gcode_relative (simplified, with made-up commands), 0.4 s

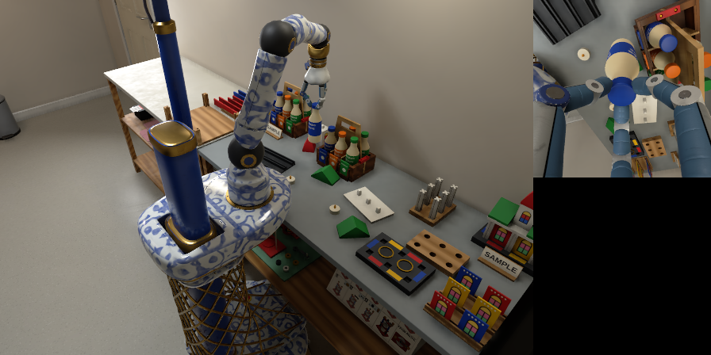R 457 107 302, -1 0 -100, 64 -76 0, 22, tips 0 -20 146, 16 10 146, -16 9 146. Base. Camera -468 -823 947, 47 64 -60, 79 -61 -4

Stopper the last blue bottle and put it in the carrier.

G91 G1 X79.0 Y44.7 Z3.5 A-0.2 B-0.2 C4.3 S6.6
M100 (index) 0.0 1.0 1.0
